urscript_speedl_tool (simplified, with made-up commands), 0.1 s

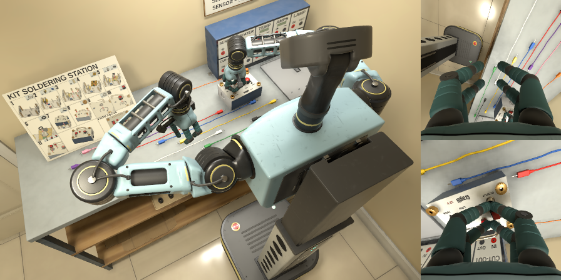R 54 867 832, -3 99 13, -98 0 -21, 0, tips 19 -6 129, 19 5 130, -19 4 128, -19 -6 128. L -119 743 506, 0 100 0, -72 0 70, 21, tips 18 18 131, 19 -19 131, -19 -19 131, -19 19 131. Base. Camera 963, -4 84 54, 100 5 0

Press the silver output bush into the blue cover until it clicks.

right: speedl(in_tool([0.000, 0.000, 0.000, 0.00, 0.00, 0.00]), a=5)
right: rq_move(218)
right: set_thumb([0.000, -0.064, 0.017])
right: set_index([0.000, 0.086, 0.028])
right: set_middle([0.000, 0.085, 0.025])
right: set_ring([0.000, -0.083, 0.024])
left: speedl(in_tool([0.000, 0.000, 0.000, 0.00, 0.00, 0.00]), a=5)
left: rq_move(206)
left: set_thumb([0.000, 0.000, 0.000])
left: set_index([0.000, 0.000, 0.000])
left: set_middle([0.000, 0.000, 0.000])
left: set_ring([0.000, 0.000, 0.000])
set_base([0.000, 0.000, 0.00])
